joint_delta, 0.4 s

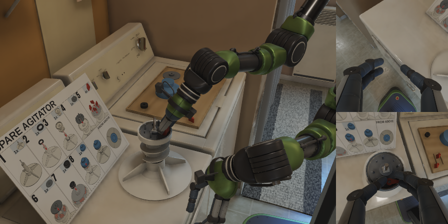R joints -54 38 65 -11 -65 148, 546 275 198, 42 -28 -86, -26 -95 17, 19, tips 0 -19 145, 12 13 145, -12 21 146. L joints 57 -5 113 47 -93 69, 400 520 137, 39 31 -87, 62 -79 0, 36, tips 0 27 146, 12 -26 147, -12 -26 147. Torso joints 812. Base. Camera 341 1038 776, 21 -80 -56, -97 -26 1

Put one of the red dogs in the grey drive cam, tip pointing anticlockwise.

R500500500500500500502t500498500i500502500m500501500 L500500500500500500501t500501500i500500500m500500500 B500500500
